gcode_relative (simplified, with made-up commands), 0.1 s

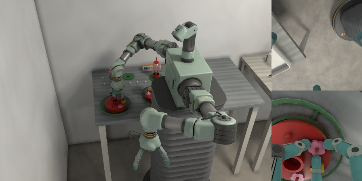R 371 -369 51, 0 0 -100, -100 3 0, 27, tips 0 -22 146, 19 11 146, -19 10 146. L 303 422 317, 0 0 -100, 0 -100 0, 142, tips 0 82 147, 71 -41 147, -71 -41 147. Base. Camera 476 1262 1352, -11 -79 -61, -99 15 -2

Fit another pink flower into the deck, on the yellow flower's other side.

T1 G91 G1 X0.0 Y0.0 Z0.0 A0.0 B0.0 C0.0 S12.6
